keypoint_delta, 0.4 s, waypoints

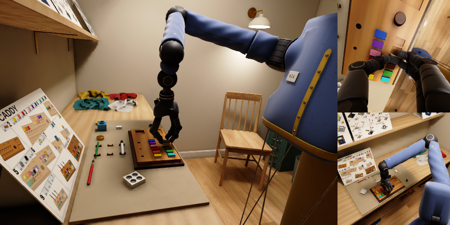R 14 359 781, 4 99 11, 85 -10 52, 20, tips 0 -22 176, 15 19 176, -15 23 178. Base. Camera 1237, 2 30 96, 100 -8 0

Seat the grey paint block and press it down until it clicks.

R500505496513498514486500501t500505499i500500500m500493498 B500500500
